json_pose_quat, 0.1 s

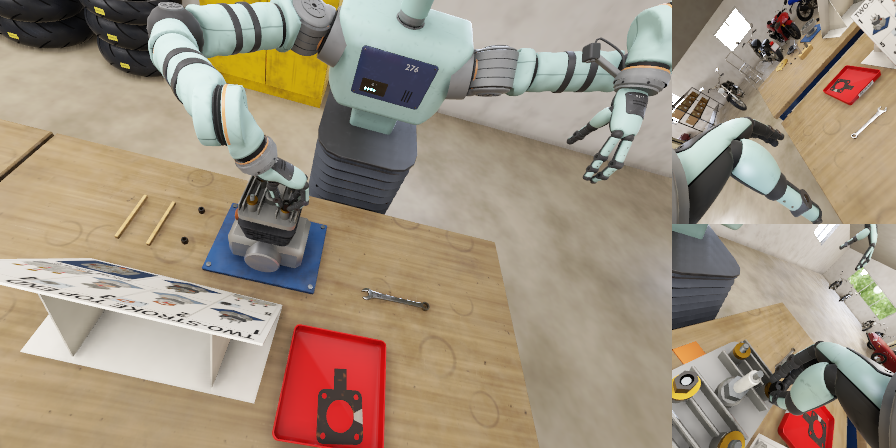R 517 -169 226, 0 -3 -100, -14 99 -3, 6, tips 11 30 104, 22 48 106, 5 49 105. L 391 328 397, 0 0 -100, -100 0 0, 81, tips 13 10 103, 18 -89 104, 3 -90 105. Base. Camera 871 -115 665, -60 8 -79, -14 97 20
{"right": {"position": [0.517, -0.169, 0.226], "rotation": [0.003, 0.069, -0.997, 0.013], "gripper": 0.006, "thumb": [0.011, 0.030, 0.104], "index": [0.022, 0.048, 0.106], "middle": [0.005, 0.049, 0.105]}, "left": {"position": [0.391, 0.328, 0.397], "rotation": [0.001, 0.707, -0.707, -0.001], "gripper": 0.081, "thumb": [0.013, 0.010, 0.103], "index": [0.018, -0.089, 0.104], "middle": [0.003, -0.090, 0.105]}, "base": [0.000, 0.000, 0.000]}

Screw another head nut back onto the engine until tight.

{"right": {"rotation": [0.004, -0.154, -0.988, 0.020], "gripper": 0.000, "thumb": [0.017, 0.040, 0.101], "index": [0.019, 0.040, 0.103], "middle": [0.005, 0.044, 0.103]}, "left": {"position": [0.391, 0.329, 0.397], "rotation": [0.000, 0.707, -0.707, -0.001]}}
